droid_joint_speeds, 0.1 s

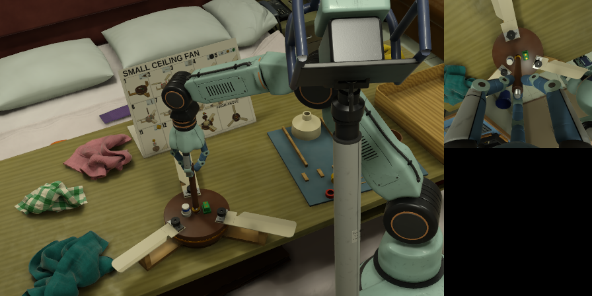R joints -44 27 79 -6 69 -167, 395 379 236, -1 0 -100, -84 -54 1, 13, tips 0 -15 146, 13 7 146, -12 7 146. Torso joints 266. Base. Camera -707 728 1290, 70 -28 -65, -42 -91 -6

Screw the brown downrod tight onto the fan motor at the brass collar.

[0.00, 0.03, 0.03, 0.00, -0.05, 0.00, 1.00, 0.000, 0.000, 0.000, 0.000, 0.000, 0.000, 0.000, 0.000, 0.000, 0.000, 0.000, 0.000, 0.00]
